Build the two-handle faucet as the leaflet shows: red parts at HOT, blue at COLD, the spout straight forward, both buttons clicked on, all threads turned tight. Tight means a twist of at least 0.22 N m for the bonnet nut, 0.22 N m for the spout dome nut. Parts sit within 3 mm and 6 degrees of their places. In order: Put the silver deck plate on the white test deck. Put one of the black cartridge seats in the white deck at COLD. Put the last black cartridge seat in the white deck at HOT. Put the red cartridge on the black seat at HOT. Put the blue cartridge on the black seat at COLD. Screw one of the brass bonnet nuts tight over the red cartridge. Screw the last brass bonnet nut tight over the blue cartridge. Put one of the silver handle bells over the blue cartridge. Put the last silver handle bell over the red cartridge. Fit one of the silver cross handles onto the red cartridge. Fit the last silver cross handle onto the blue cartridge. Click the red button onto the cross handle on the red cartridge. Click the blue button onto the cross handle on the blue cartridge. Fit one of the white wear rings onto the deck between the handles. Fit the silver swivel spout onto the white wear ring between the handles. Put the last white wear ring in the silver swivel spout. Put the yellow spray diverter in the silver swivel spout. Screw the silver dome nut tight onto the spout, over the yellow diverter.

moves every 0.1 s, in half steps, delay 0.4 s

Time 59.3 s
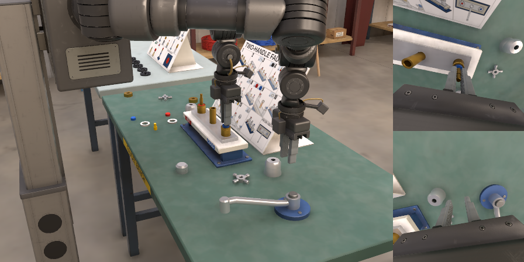C526 R556647505500600500535500406029e544543455 L517640551500600501535500406011e500542602

L499500499500500500510
L499500499500500500508
hold
L500500500
L500488500
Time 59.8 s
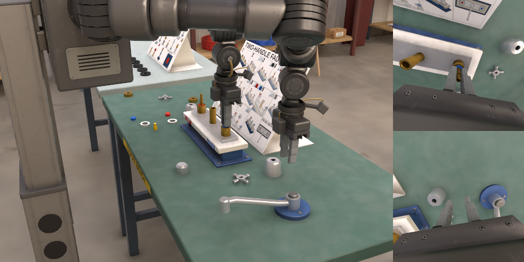C526 R556647505500600500535500406029e544543455 L517641551500600501535500406011e500543602

L499468501
L500446503
L498430504
L495426521500496500539
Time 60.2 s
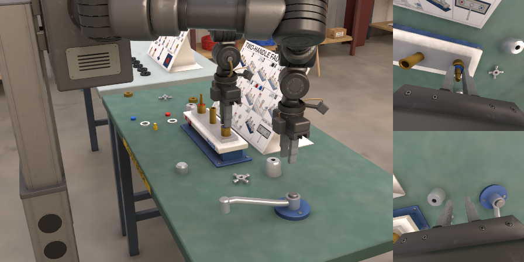C526 R556647505500600500535500406029e544543455 L517641551500600501535500406019e500543602

L489428548500490500500e486432547
L485446579499482501500e477430570
L478474607499476501500e468458593
L473500619500472503500
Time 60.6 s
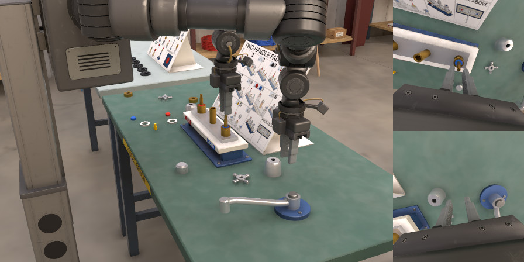C526 R556647505500600500535500406029e544543455 L517628552501600500535500406019e500536604

L474514623501472501500
L474526623500470500500
L473534622500470500500
L473538619500470500500
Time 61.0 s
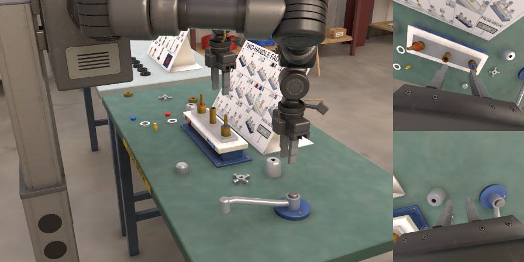C526 R555647505500600500535500406029e544543456 L513619570501600500548500412056e495523619

L473542616501472501500
L474544618501470501500
L476546616500470500500
L476546616501472499500
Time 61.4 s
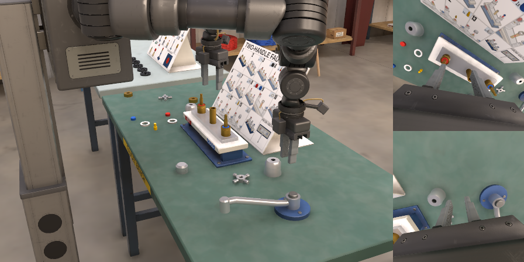C526 R556647505500600500535500406029e544543456 L508625596500600500566500425058e485527642

L476546616501472499500
L476546614500470500500
L475548615500470500500e437524544
L475546615501470499500
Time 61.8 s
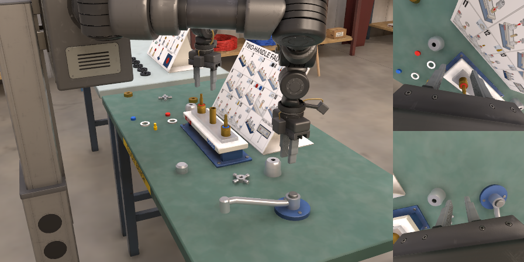C526 R556647505500600500535500406029e544543456 L502635621500600500581500441058e471535660

L474546618501470499500
L476546611500472500500
L480546600500474500500
L483544577501480499500
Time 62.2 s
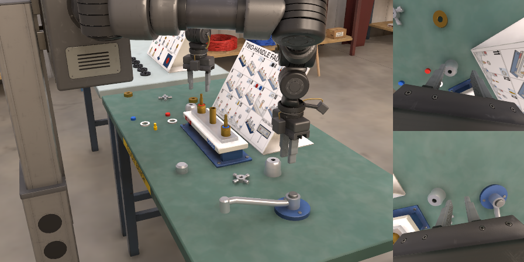C526 R555647505500600500535500406029e544543456 L497645646500600500592500460058e456541672

L491538546501488499500
L496526520501494499500
hold
hold
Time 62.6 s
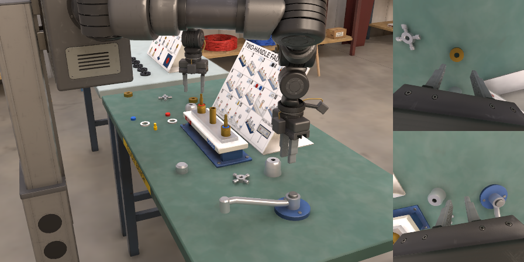C526 R555647505500600500535500406029e544543455 L492655669499600500598500480058e446547677

hold
hold
L501516499
L501530499e512514492
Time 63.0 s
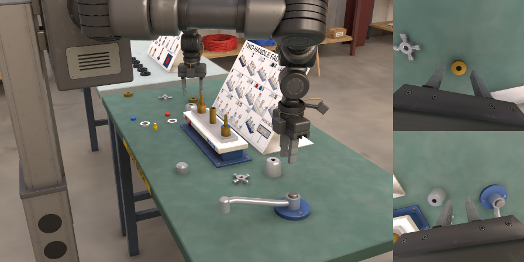C526 R556647505500600500535500406029e544543456 L492660673500600500599500483058e444551677

L499532499e512516492
L500524500e510510493
L500512500e503510497
Le500506500
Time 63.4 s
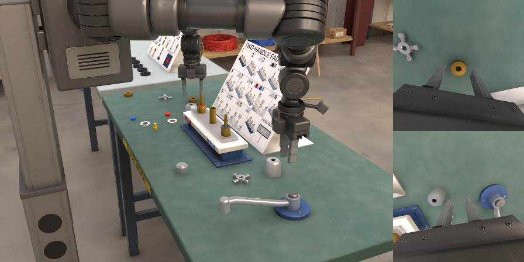C526 R555647505500600500535500406029e544543456 L492662673500600500599500483058e445551677

hold
L499500499500500500460
L500500500500500500460
L500500500500500500460
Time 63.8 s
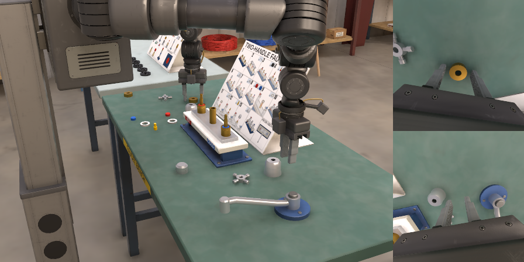C526 R556647505500600500535500406029e544543456 L492666673500600500599500483058e447554675

L500500500500500500460
L499500499500500500490
L500500500500500500490
L500500500500500500490
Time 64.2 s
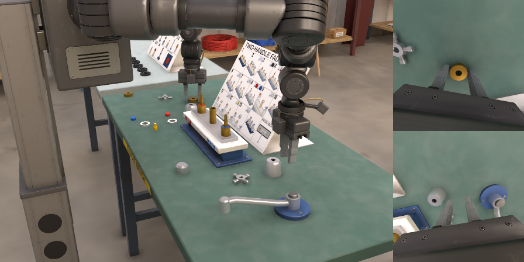C526 R556647505500600500535500406029e544543456 L492666673500600500599500483038e447554676

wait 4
L500480492500496500500
L501460480500486500500
L505442455500466500500
L508434425500448500500
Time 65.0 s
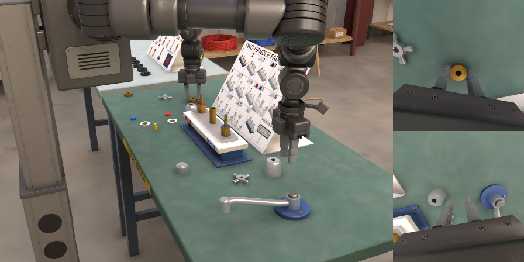C526 R556647505500600500535500406029e544543456 L492666673500600500599500483037e447554676

L510430407499438501500e517472495
L512432397499434501500e526474490
L512438394499434501500e535476485
L511440393499434501500e546482477
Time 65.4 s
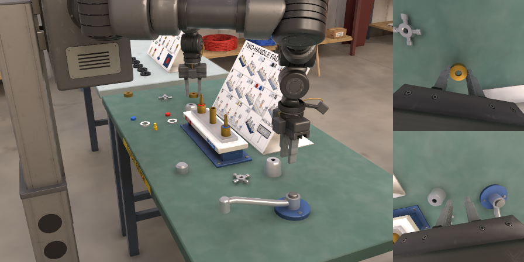C526 R556647505500600500535500406029e544543456 L492657666501600501600499501037e445551677

L511440393499432501500e552480471
L510442391500432500500e566468462
L511444387500432500500e575452451
L511448390499434501500e580442436
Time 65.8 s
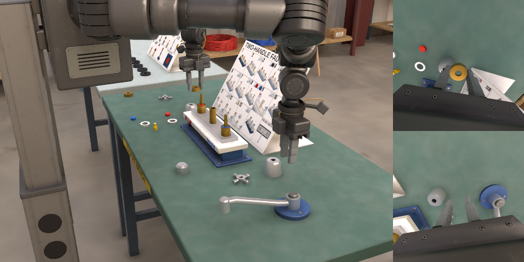C526 R556647505500600500535500406029e544543456 L495643644501600500588499548037e449545675

L513456389499434501500e580450427
L509470394499440501500
L507490415499454501500
L504510445499472501500
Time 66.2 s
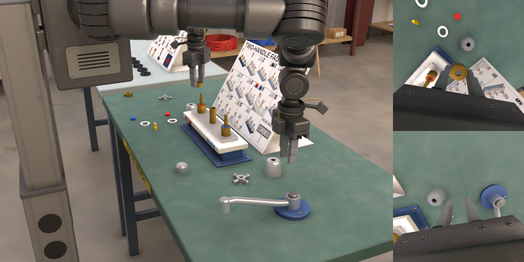C526 R555647505500600500535500406029e544543456 L497631621501600501554499584037e462539667

L503522473500486500500
L502522490
L500514497499500499500
hold
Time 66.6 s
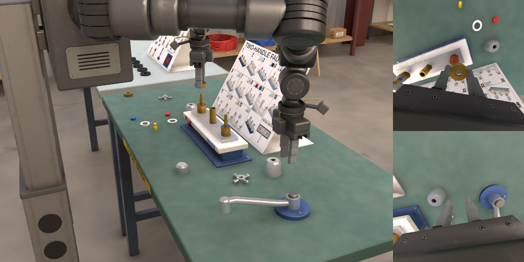C526 R556647505500600500535500406029e544543456 L499626601500600501519499598037e477532653

hold
hold
L500512503
L500526503
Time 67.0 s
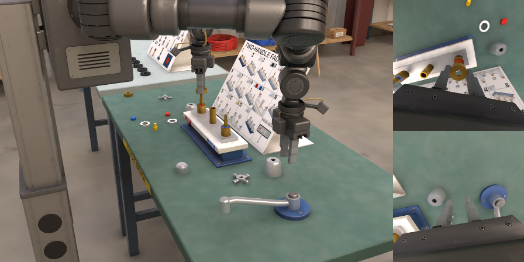C526 R556647505500600500535500406029e544543456 L499630599500600500515500599037e480536650

L499534501
L499536501
L499536501
L500530500
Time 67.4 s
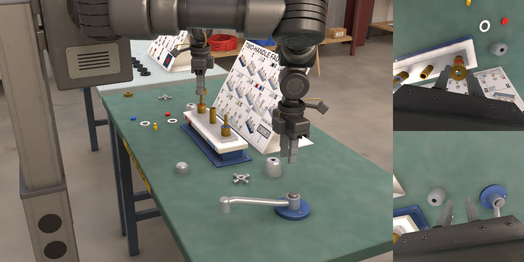C526 R556647505500600500535500406029e544543456 L499632599500600500515500599037e480537650

L499524499
L500520500e503510494
L500512500
hold
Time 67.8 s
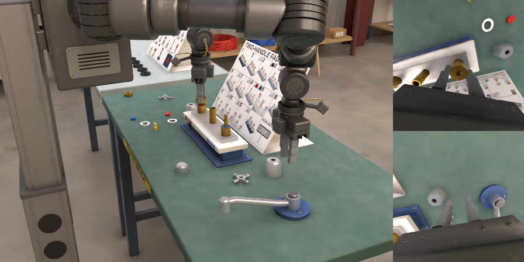C526 R556647505500600500535500406029e544543456 L499638599500600500515500599037e480543650

hold
hold
L500504500500550500500
L500504500500600500500
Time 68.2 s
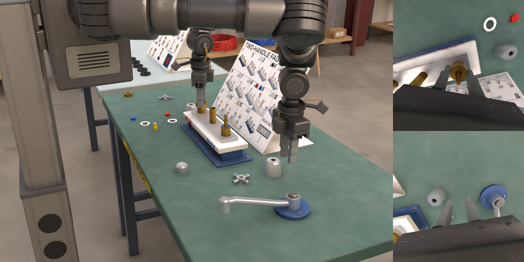C526 R555647505500600500535500406029e544543456 L499642599500600500515500599037e480545649

L500504500500620500500e508482490
L500504500500622500500
L500504500501624501500
L500504500501622501500
L500504500500622500500
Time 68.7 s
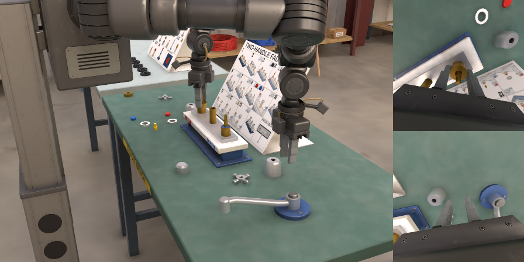C526 R555647505500600500535500406029e544543456 L499642599500600500548500588037e481545649

L500504500500620500500e508482490
L501504499500622500500
L501504499500624500500
L501504499500622500500
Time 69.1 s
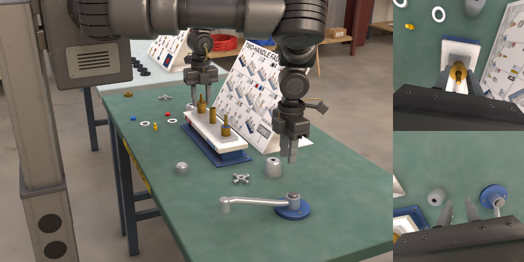C526 R555647505500600500535500406029e544543456 L499642599500600501599500517037e482541648

L501502499500622500500e508484488
L500502500500622500500e503500494
L499502499500624500500
L499502499500622500500
